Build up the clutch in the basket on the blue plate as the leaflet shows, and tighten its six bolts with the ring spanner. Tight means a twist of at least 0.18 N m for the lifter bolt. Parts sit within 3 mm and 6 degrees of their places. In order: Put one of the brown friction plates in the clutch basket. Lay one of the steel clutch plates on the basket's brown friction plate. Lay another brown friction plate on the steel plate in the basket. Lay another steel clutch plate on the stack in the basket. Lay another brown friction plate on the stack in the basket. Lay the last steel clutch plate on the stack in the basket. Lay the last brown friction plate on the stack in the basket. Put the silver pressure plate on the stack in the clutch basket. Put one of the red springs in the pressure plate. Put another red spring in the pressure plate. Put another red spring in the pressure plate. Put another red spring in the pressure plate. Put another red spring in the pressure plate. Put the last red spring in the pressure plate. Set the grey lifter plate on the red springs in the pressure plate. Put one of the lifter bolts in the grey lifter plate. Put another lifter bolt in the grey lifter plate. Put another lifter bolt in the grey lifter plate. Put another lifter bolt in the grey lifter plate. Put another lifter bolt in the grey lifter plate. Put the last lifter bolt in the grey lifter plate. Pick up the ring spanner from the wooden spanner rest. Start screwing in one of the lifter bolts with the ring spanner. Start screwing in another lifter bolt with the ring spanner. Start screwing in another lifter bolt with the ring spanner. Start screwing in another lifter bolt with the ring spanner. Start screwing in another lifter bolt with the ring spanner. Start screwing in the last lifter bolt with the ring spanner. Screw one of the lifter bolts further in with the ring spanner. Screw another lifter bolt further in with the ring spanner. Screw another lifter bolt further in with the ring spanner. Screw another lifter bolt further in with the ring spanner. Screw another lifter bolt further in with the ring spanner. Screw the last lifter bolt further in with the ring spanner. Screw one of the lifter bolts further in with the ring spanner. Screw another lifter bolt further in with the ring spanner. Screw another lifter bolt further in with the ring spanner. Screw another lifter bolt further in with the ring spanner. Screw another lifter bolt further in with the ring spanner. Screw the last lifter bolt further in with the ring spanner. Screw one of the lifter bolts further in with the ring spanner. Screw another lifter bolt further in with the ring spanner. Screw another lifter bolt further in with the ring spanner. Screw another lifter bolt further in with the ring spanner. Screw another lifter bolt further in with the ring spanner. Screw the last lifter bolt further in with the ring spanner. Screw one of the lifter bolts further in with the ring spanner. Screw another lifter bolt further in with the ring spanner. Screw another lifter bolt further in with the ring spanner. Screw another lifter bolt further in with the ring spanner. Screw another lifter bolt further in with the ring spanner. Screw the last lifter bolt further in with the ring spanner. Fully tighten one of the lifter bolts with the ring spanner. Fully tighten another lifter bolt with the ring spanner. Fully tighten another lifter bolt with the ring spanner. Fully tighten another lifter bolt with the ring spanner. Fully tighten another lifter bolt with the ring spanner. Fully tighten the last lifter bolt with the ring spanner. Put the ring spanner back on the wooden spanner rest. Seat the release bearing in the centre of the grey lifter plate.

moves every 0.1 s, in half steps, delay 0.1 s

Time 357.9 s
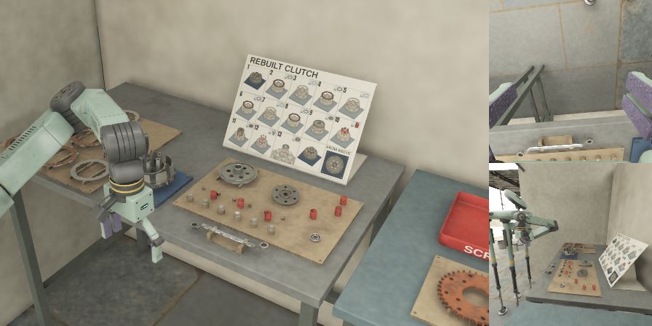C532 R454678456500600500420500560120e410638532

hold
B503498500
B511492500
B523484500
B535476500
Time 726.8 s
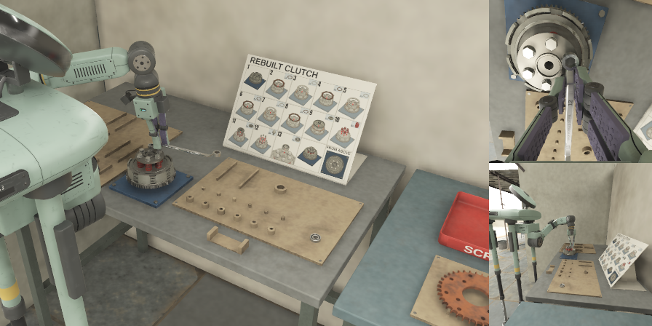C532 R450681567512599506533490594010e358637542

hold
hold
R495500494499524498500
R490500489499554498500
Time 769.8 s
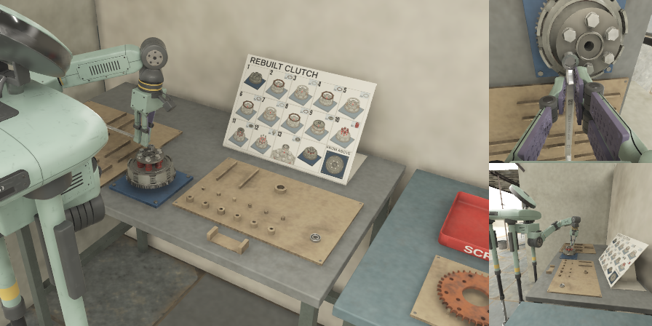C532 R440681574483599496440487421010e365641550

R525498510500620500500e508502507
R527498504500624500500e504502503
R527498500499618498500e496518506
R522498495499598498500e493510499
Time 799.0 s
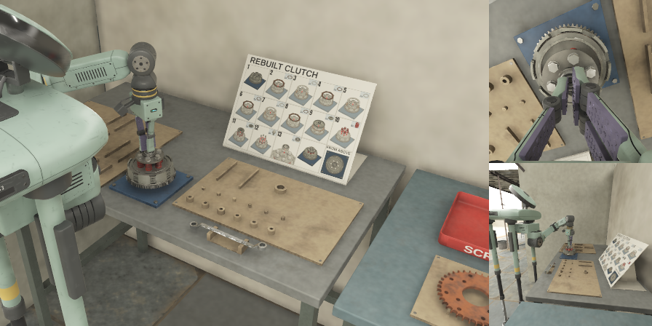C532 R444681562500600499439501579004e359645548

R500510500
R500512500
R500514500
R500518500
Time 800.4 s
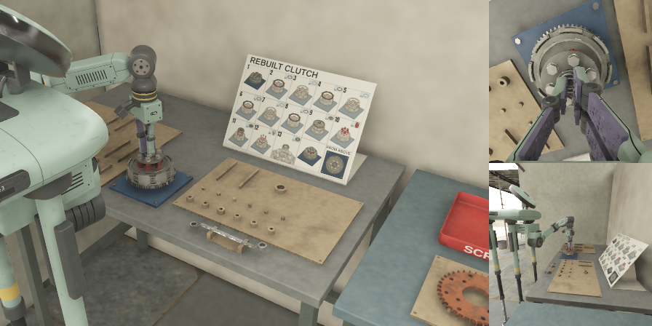C532 R444681562500600500439500579011e359646548

R473410478500500500540e493460472
R458424466500500500540e477474464
R452440464500500500540e470486464
R459456469498500501540e476492472
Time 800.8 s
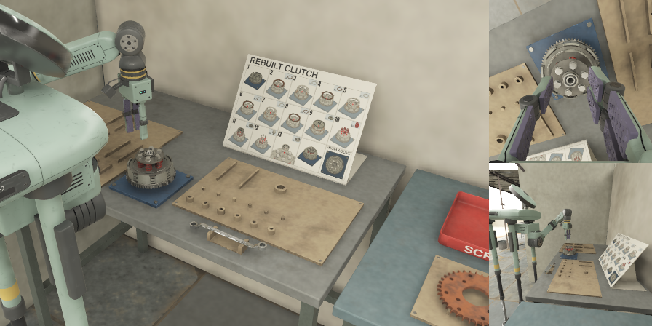C532 R438665557500600501439500579048e357639542

R471470479498500501540
R482482487498500501540
R492494493498500501540
R496498497498500501540
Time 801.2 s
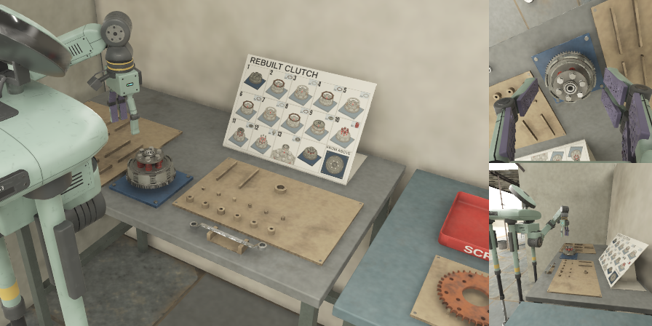C532 R433659553500600500439500579083e353638538

R500500500500500500532
hold
hold
hold
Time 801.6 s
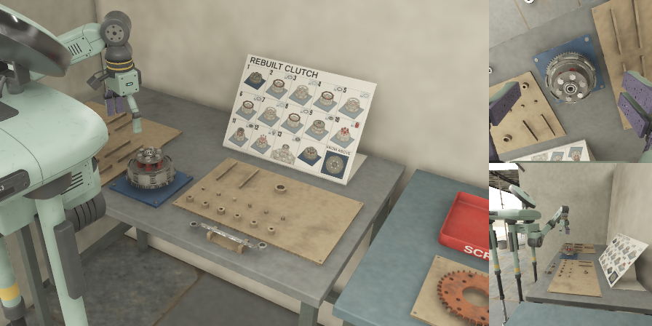C532 R433659553500600500439500579118e353638538

hold
hold
hold
hold
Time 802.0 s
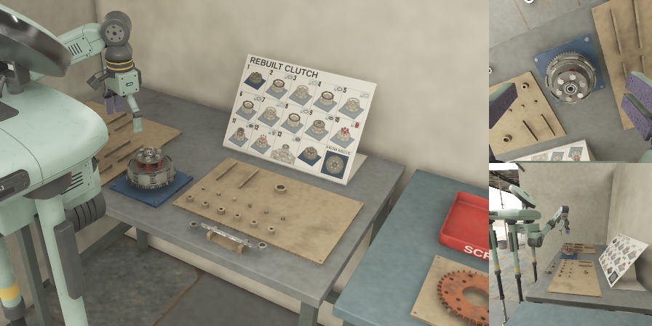C532 R433659553500600500439500579120e353638538

hold
hold
hold
hold
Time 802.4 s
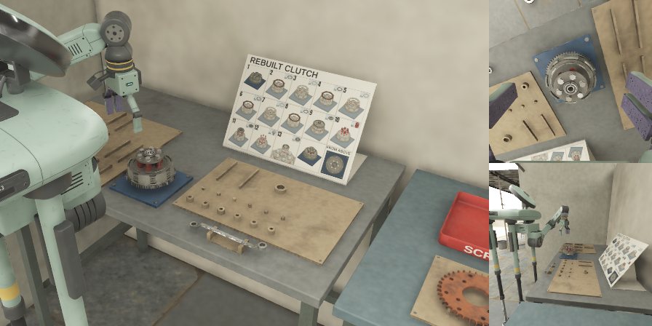C532 R433659553500600500439500579120e353638538

done
